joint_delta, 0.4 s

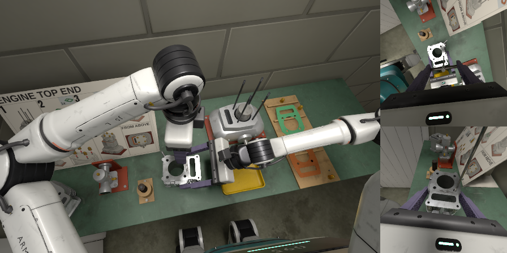R joints 81 26 -110 113 -122 20 17, 359 128 64, 6 79 -61, 100 -8 0, 98. L joints 94 34 -70 111 -79 109 -21, 386 125 242, 0 0 -100, 98 -19 0, 83. Torso joints 331. Base. Camera 204 136 708, 44 -7 -90, -14 -99 1

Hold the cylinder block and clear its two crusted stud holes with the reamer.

R502502499501503496498490 L467495526503479517062491 B500500500
